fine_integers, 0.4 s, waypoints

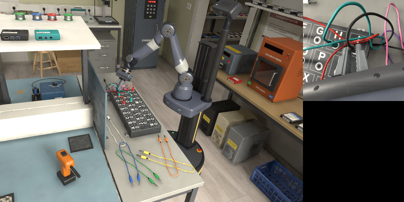R 455 -291 93, 58 8 -81, 14 -99 0, 12. Base. Camera 1418 873 924, -65 -56 -52, -70 70 12
45472,-29086,9279,-29429,-2150,-9519,1247,0,0,0

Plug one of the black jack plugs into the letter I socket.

45489,-29088,7259,-29438,-2148,-9481,0,-1,0,0
